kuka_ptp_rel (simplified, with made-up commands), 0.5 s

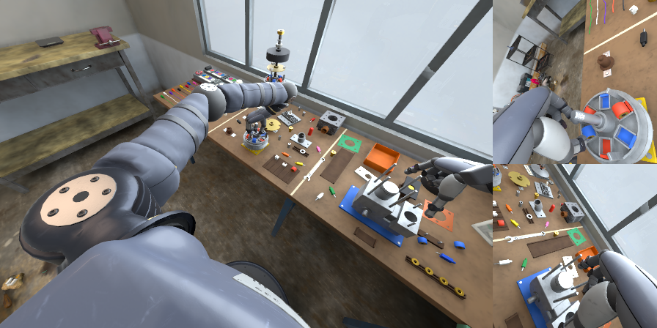R joints 89 59 -82 118 72 -66 37, 521 -189 1024, 0 0 -100, 91 42 0, 72, tips 15 -12 123, 15 106 124, 6 43 74, -10 40 66, -22 39 59. L joints 83 26 -98 49 74 -112 131, 594 340 882, -19 -8 -98, 40 -92 0, 10, tips 15 -29 124, 16 -64 125, 6 -43 74, -10 -40 66, -21 -39 59. Torso joints 680. Base. Head 35 52. Camera 111 44 1384, 50 36 -79, 58 -81 0

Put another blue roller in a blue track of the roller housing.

R: PTP_REL {A1 1.08, A2 2.78, A3 -0.35, A4 -1.12, A5 -1.57, A6 -2.08, A7 -1.37}
R: GRIP(45.2)
R: SET_thumb({thumb_x -0.1, thumb_y 18.3, thumb_z 1.4})
R: SET_index({index_x 0.0, index_y -18.1, index_z 1.4})
L: PTP_REL {A1 7.43, A2 0.93, A3 -7.32, A4 3.29, A5 7.66, A6 -1.12, A7 0.85}
L: GRIP(9.3)
SET_torso({t1 1.7})
